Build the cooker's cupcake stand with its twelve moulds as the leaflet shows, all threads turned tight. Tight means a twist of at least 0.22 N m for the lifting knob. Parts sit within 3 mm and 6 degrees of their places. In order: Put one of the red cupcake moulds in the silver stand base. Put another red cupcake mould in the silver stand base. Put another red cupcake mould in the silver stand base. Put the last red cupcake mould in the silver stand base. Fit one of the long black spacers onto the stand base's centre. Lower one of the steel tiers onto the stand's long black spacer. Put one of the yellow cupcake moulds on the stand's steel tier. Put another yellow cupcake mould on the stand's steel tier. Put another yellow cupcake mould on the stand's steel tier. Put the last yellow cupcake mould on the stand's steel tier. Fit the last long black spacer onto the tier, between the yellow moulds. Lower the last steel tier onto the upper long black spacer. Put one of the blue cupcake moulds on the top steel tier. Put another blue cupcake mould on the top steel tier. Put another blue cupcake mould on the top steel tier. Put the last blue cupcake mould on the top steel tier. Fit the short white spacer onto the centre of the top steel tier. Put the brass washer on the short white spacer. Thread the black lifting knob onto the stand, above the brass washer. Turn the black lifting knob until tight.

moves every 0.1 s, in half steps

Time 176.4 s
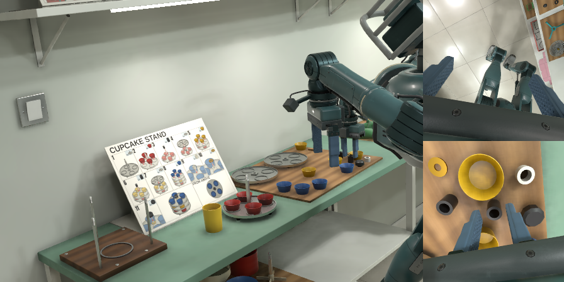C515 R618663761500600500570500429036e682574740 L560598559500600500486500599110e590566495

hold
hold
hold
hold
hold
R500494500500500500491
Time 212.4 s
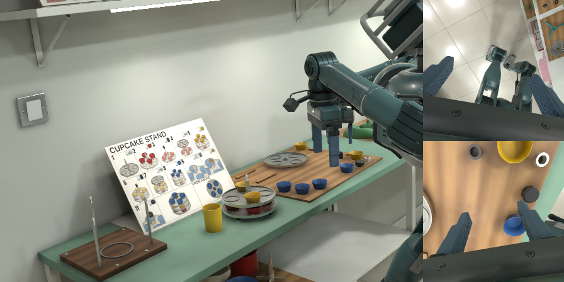C515 R607647756500600500595500468068e679573741 L560598559500600500486500599110e590566495

R585514567
R571520556500504500500
R553528541
R531536525
R516530513
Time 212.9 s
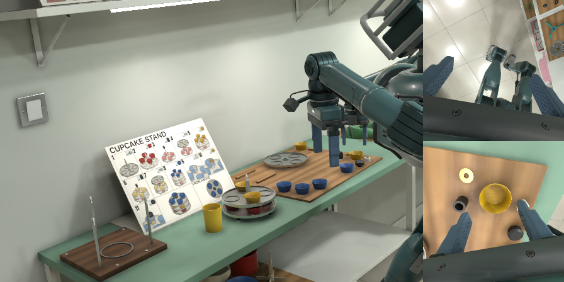C515 R625655770500600499594500465068e686572736 L560598559500600500486500599110e590567495

R506514506501500499500
hold
hold
hold
R500518500
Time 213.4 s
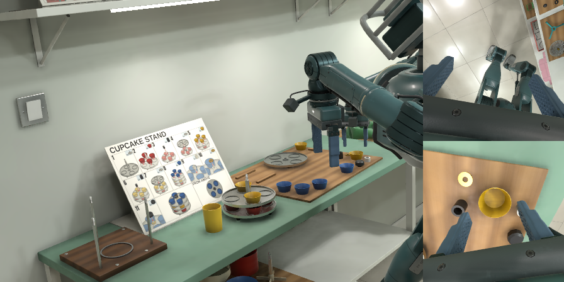C515 R625656770500600500594500465068e686572736 L560598559500600500486500599110e590567495

R503534500
R503538500
R500534500e492512509
R500528500e493510507
R500520500e496506504
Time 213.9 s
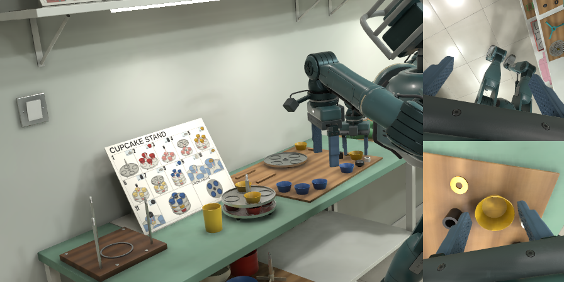C515 R626665770500600500594500465068e683574738 L560598559500600500486500599110e590566495

hold
hold
hold
R500500500500502500480
hold
R500500500500500500500
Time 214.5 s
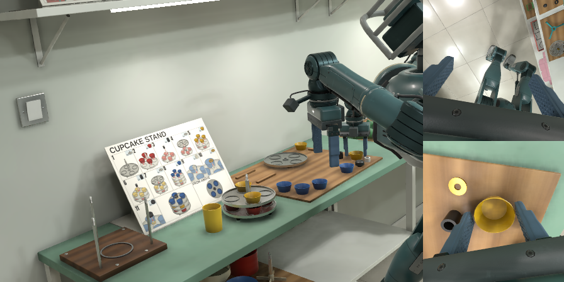C515 R626665770500600500593500464060e683574739 L560598559500600500486500599110e590566495

hold
hold
hold
R500480500500500500494
R500446500
R482426485500502500500
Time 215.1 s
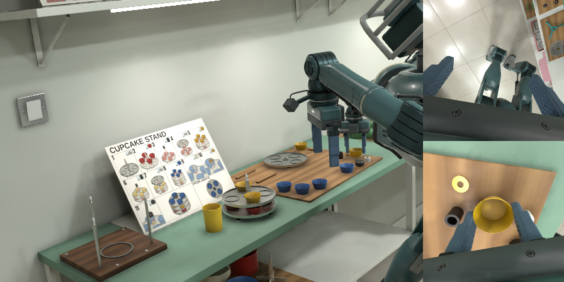C515 R625660770500600500593500464051e685573737 L560598559500600500486500599110e590566495

R453426459500504500500e503494497
R426442435499508499500e479506516
R409464424499514499500e459512530
R402478417500518500500e442516538
R402482414500518500500e431524541
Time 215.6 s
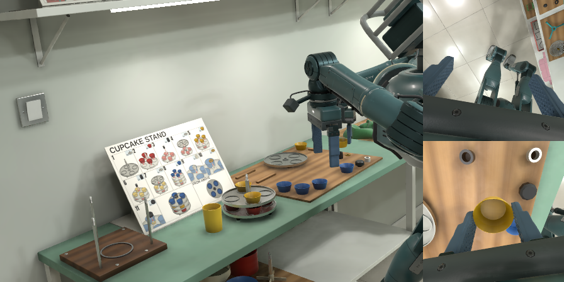C515 R609647756501600500590499456051e678574742 L560598559500600500486500599110e590566495

R401482416500518500500
R401482416500520500500
R402482417501520501500
R402482417501518501500
R401482416500518500500
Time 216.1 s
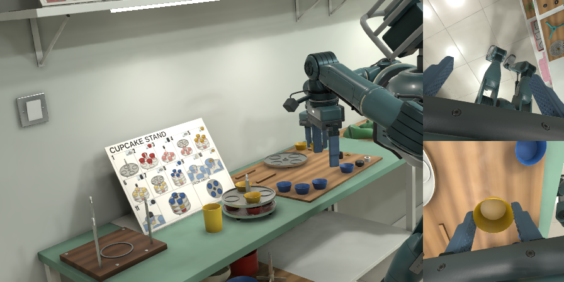C515 R579642730500600500580500440051e651584752 L560598559500600500486500599110e590566495

R401482416500520500500
R401482416500520500500e367532492
R401480416500520503500e364522475
R401480416501518501500e371524465
R402482414500518500500e371516451
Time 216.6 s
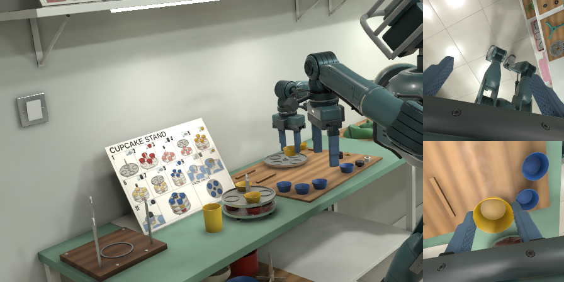C515 R553637707501600500568499427051e615593748 L560598559500600500486500599110e590566495

R402482414500518503500e377506440
R401480416500520503500
R401482416500520503500
R401482416500518500500
R401482413501518501500
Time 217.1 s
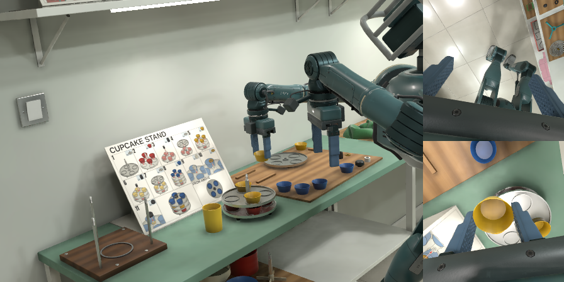C515 R526632684501600500554499416051e584593728 L560598559500600500486500599110e590567495

R401480413500518503500
R405494420500516503500
R413520428499514501500
R433546445500510503500
R459568468500506503500
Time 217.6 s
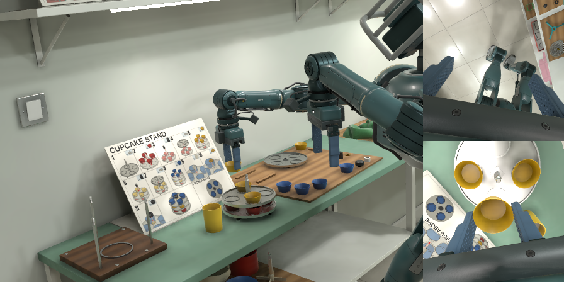C515 R504632665501600500542499409051e567590701 L560598559500600500486500599110e590567495

R482572487
R493562499
R497540500
R500518500
hold
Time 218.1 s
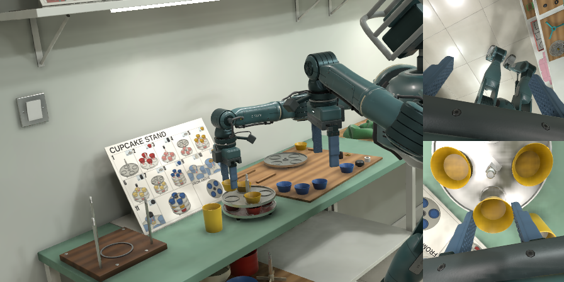C515 R500647662500600500541500409051e567596697 L560598559500600500486500599110e590567495

hold
hold
R500516500
R500530500
R500534500
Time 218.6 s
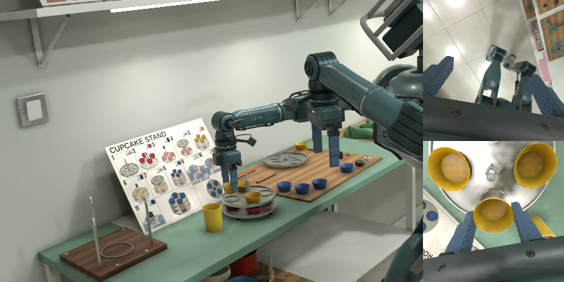C515 R501650662500600500541500409051e567597697 L560598559500600500486500599110e590567495

R500528500
R500522500
R500516500
hold
R500502500
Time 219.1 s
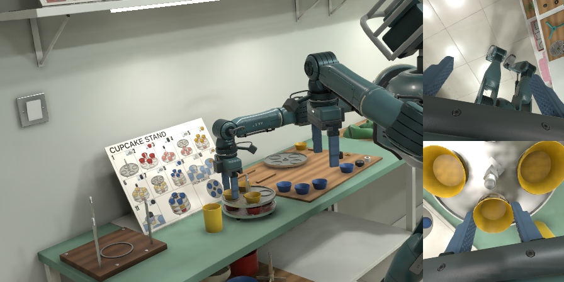C515 R501655662500600500541500409051e567600697 L560598559500600500486500599110e590567495

R500500500
hold
R500500500500500500512
hold
hold
hold
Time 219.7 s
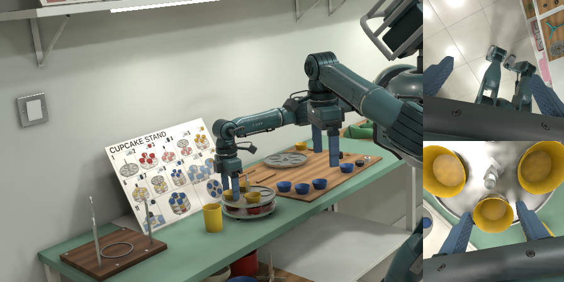C515 R501655662500600500541500409063e567600697 L560598559500600500486500599110e590567495

R500494500
R500464500
R503430506
R514406528501496499500
R527406555500488497500
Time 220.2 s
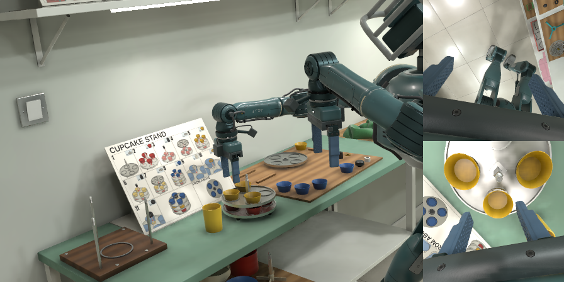C515 R502640666500600500543500410063e567594700 L560598559500600500486500599110e590567495

R541432586501480496500
R556468609503474494505
R560494619503468494500
R561508620503468494500
R561516623503468494500
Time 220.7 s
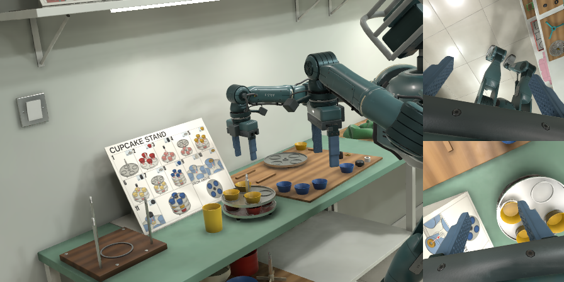C515 R517634695503600503565500424068e580591724 L560598559500600500486500599110e590567495

R560518621504468493500
R561516620504468493500
R560514619504468496500
R559514620504468496500
R559516620504468496500
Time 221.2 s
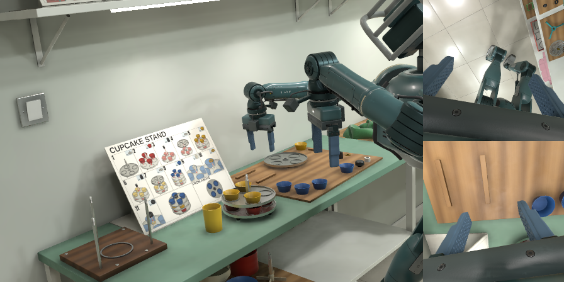C515 R532638725505600508583500444068e600591741 L560598559500600500486500599110e590567495

R559516620504468496500
R559514620506468497500
R559514620506468497500
R557516619506468497500
R556514620504468499500
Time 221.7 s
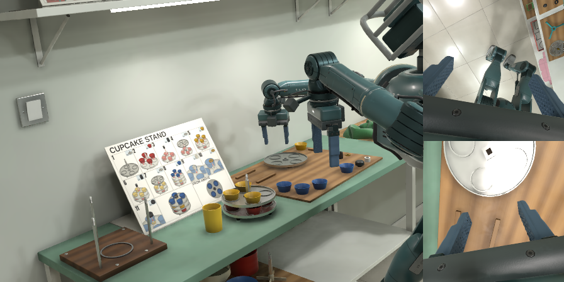C515 R549642760505599515597499474068e620591750 L560598559500600500486500599110e590567495

R556514620506468500500
R557514619506468500500
R557514619506466500500
R556514620506466500500
R554514619506468500500
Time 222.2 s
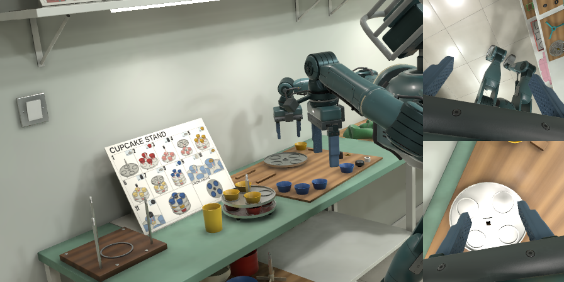C515 R563646790500598520600500501068e633589752 L560598559500600500486500599110e590567495

R554516613506472500500
R551516607504478501500
R544520595504486501500
R533526575503492500500e476504496
R520534548
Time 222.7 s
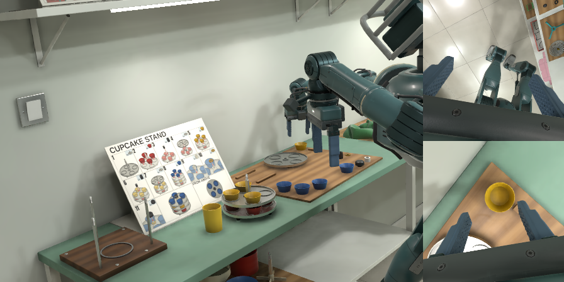C515 R577652818496597523598499519068e632590752 L560598559500600500486500599110e590567495

R509534525
R504524510
R500508503501500501500
hold
hold
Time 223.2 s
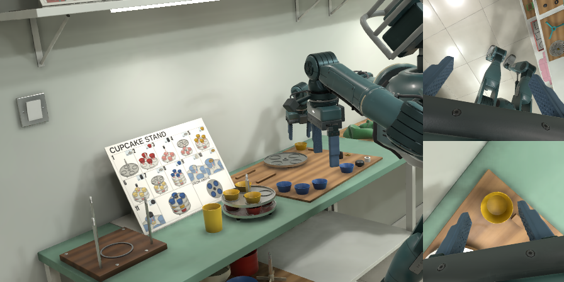C515 R577656820496597524598500519068e630592752 L560598559500600500486500599110e590566495

R501516501
R504532504
R504538504
R501534501
R501526499
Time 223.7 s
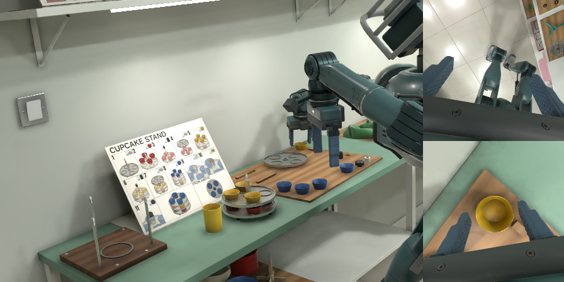C515 R578664821496597524598500519068e628594751 L560598559500600500486500599110e590566495

R500518500
R500510500
hold
hold
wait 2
R500500500500500500479
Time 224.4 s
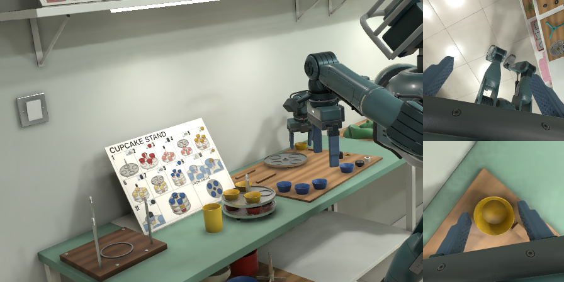C515 R578665821496597524598500519068e627595751 L560598559500600500486500599110e590566495

hold
hold
hold
hold
hold
R500494500500500500494
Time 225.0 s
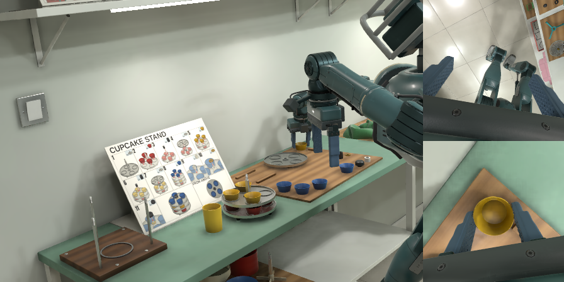C515 R578665821496597524598500519052e627595751 L560598559500600500486500599110e590566495

R500466500
R499436493499498501500
R487428462499494501500
R476436428500488500500
R467458400501478499500
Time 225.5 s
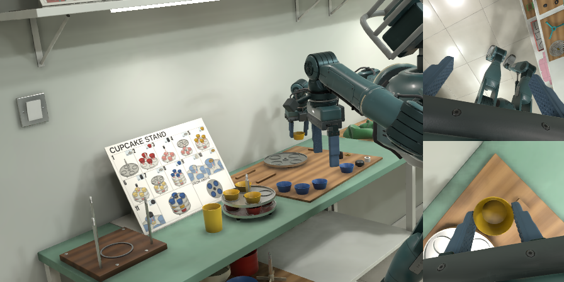C515 R575650810494597524597500525052e636589752 L560598559500600500486500599110e590566495

R461480383499468499500
R458492377499464499500
R457494376497464500500
R457496376497464500500
R458496374499462499500
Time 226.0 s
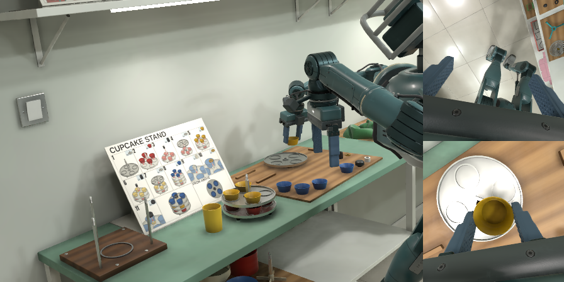C515 R563648778487597520583500555052e644586752 L560598559500600500486500599110e590566495

R457494373500462500500
R456492374499462501500
R457494376497462500500
R457494376499464499500
R457494376500464500500
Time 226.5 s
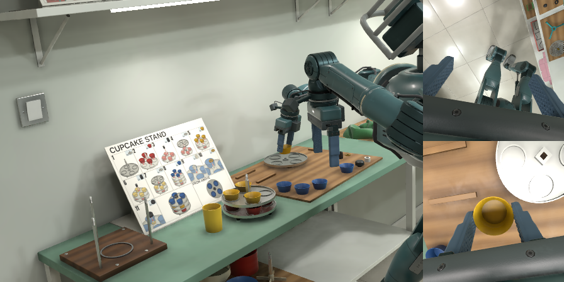C515 R552646744481597515560500580052e637589752 L560598559500600500486500599110e590566495

R457492376500462500500
R458492377500462500500
R458492377500464500500e425516485
R458492377497464500500e418512478
R458492377497464500500e414512471
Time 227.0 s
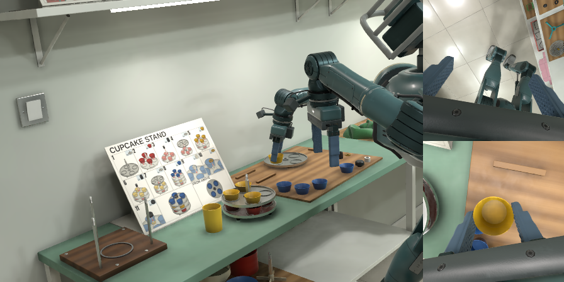C515 R541643710477597507529500596052e618594749 L560598559500600500486500599110e590566495

R460494376500464500500
R460492376500464500500
R460492381500468500500
R461494388500472500500
R467502403499482501500
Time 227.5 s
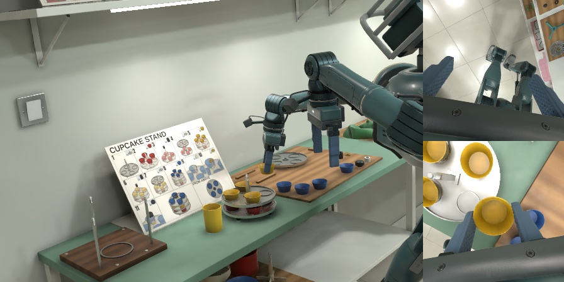C515 R530642678476597500500500600052e594597736 L560598559500600500486500599110e590566495

R474510421499492501500
R483522446499496501500
R490530470
R496522487500500500500
R499508496
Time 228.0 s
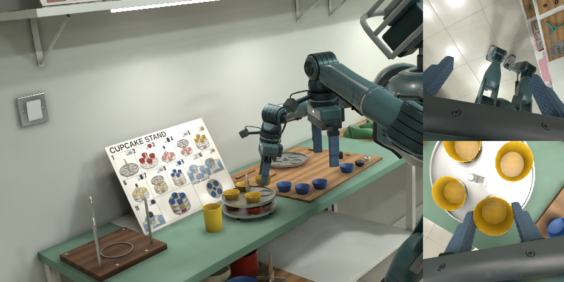C515 R527647668476597499498500600052e586600728 L560598559500600500486500599110e590566495

hold
hold
R500514500
R501528501
R501532501
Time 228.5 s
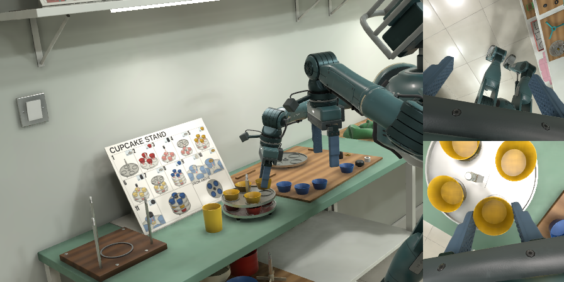C515 R527651668476597499498500600052e586602728 L560598559500600500486500599110e590566495

R500528500
R500522500
R500514500
R500508500
hold
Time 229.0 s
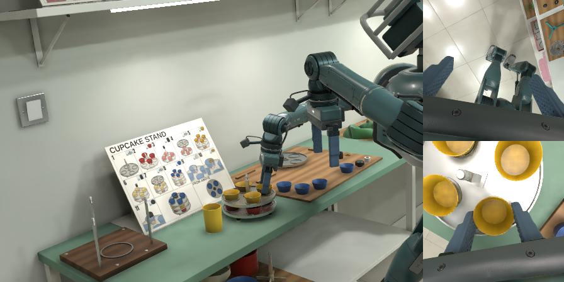C515 R527655668476597499498500600052e586604728 L560598559500600500486500599110e590566495

hold
hold
R500500500500500500511
hold
hold
hold
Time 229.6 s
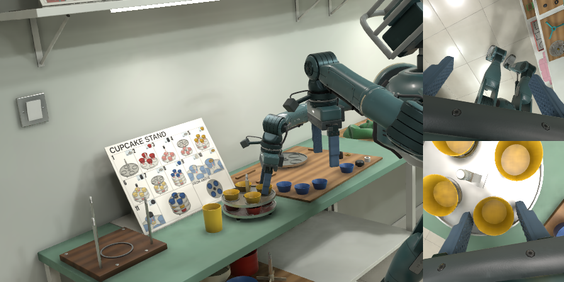C515 R527655668476597499498500600063e586604728 L560598559500600500486500599110e590566495

R500480500
R501444501
R514422520500504500500
R538422549500512497500
R560446579500522494500
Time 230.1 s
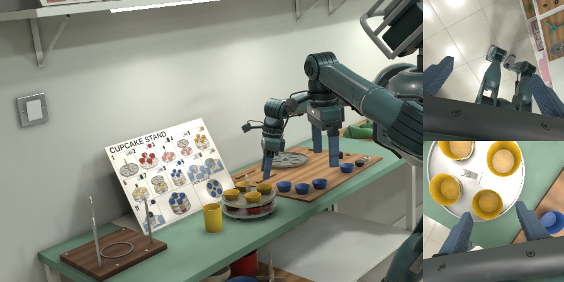C515 R531641673477597500502500600063e589598732 L560598559500600500486500599110e590566495

R574478599499528493500
R583504607499534493473
R585514610500536492500
R585516607499536490500
R585514607497536492500
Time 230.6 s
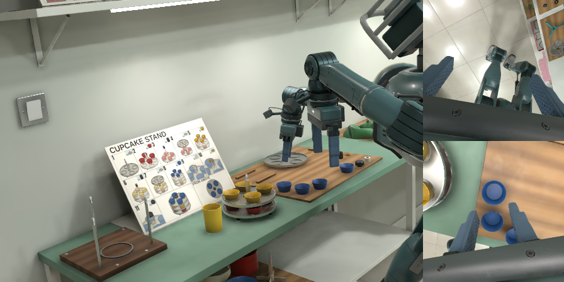C515 R552640701484599505531500595040e616594748 L560598559500600500486500599110e590566495

R585514607497536492500
R584514606497534492500
R583514604496534493500
R584514606496536493500
R584514606496536493500e603464487
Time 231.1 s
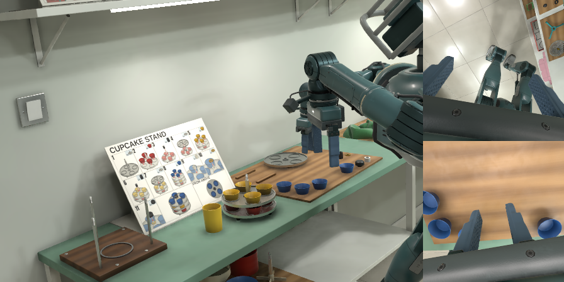C515 R574644729492600505560501580036e649584752 L560598559500600500486500599110e590566495

R583514604496534493500e593470480
R581514606494534494500e579474477
R583514604494536494500
R580512601494534494500
R577514599494530494500
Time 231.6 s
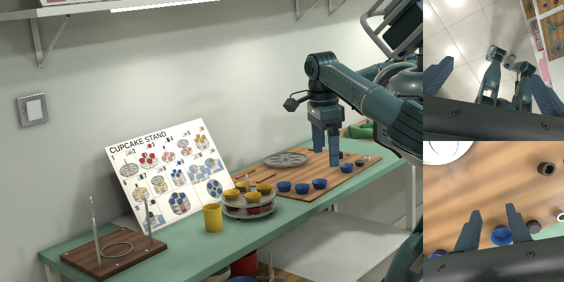C515 R597648758498600502583501556036e670576746 L560598559500600500486500599110e590566495

R568514590496524496500
R558522575499514499500
R543528554500506500500
R526534534
R511530517
